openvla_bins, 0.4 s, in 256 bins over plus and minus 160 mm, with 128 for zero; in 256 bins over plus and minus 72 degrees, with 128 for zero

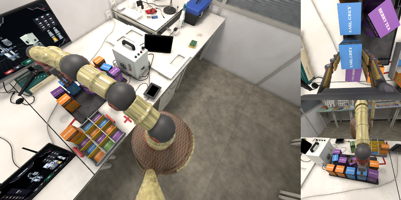R -655 -143 933, -1 45 89, 79 55 -26, 64. Base. Camera 955, 1 -45 -89

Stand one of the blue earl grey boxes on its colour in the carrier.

132 94 47 128 128 128 118 128 128 128
